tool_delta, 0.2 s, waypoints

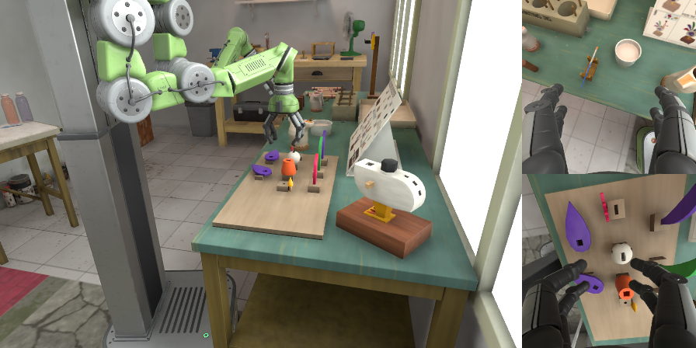R 61 371 1083, 0 100 -1, 93 0 -38, 62, tips 19 -39 146, 18 39 147, -18 39 146, -18 -39 146. L 45 290 1553, 57 82 1, 2 0 -100, 126, tips 18 74 147, 18 -74 147, -18 -74 147, -18 74 147. Base. Camera 490, -2 41 91, 100 4 0

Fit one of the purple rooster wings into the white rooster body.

R551440537500501488501t500500500i500500500m500500500r500500500 L500500499499501499500 B500500500
